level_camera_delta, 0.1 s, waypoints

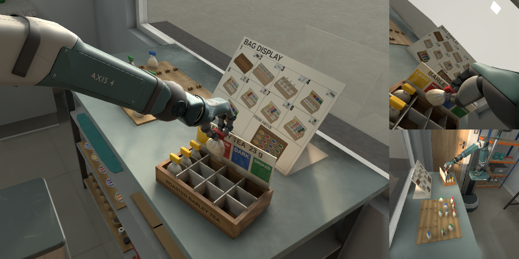R 82 464 654, 25 95 21, 68 -33 65, 9, tips 15 35 123, 21 57 125, 4 60 125. Base. Camera 642, 3 57 82, 100 -5 0

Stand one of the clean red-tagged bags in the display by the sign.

R499526500500500500491t500504499i500498500m500499499
